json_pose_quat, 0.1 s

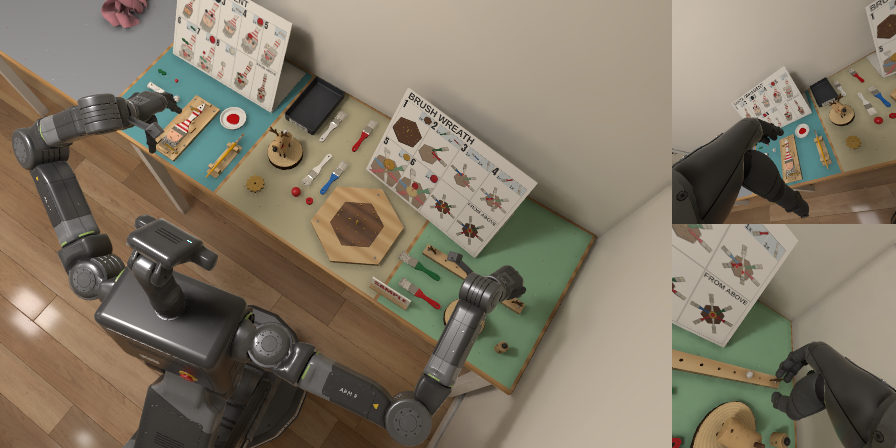R 404 -670 153, -3 -11 -99, 83 -55 3, 21, tips 15 29 124, 24 64 125, 6 66 125, -9 40 66, -21 39 60. L 417 200 372, 0 0 -100, -100 0 0, 96, tips 15 12 123, 21 -106 124, 4 -106 125, -13 -107 122, -28 -104 102. Base. Camera -53 -425 1419, 35 14 -93, 37 -93 0
{"right": {"position": [0.404, -0.670, 0.153], "rotation": [0.039, 0.880, 0.471, -0.040], "gripper": 0.021, "thumb": [0.015, 0.029, 0.124], "index": [0.024, 0.064, 0.125], "middle": [0.006, 0.066, 0.125], "ring": [-0.009, 0.040, 0.066], "little": [-0.021, 0.039, 0.060]}, "left": {"position": [0.417, 0.200, 0.372], "rotation": [0.001, -0.707, 0.707, 0.000], "gripper": 0.096, "thumb": [0.015, 0.012, 0.123], "index": [0.021, -0.106, 0.124], "middle": [0.004, -0.106, 0.125], "ring": [-0.013, -0.107, 0.122], "little": [-0.028, -0.104, 0.102]}, "base": [0.000, 0.000, 0.000]}

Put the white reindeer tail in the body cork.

{"right": {"position": [0.420, -0.673, 0.149], "rotation": [0.042, 0.871, 0.487, -0.053], "gripper": 0.023, "thumb": [0.015, 0.028, 0.124], "index": [0.024, 0.065, 0.125], "middle": [0.007, 0.066, 0.125]}}
